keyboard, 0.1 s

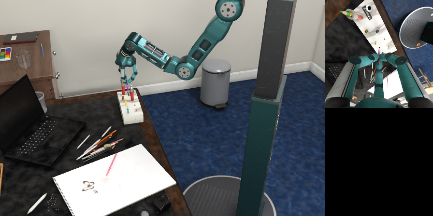R -182 948 1662, 0 100 0, 66 0 -75, 2, tips 0 -10 151, 8 5 152, -8 5 152. Base. Camera 1145, -1 56 83, 100 1 0

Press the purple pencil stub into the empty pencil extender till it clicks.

> d4 r1 w15 x2
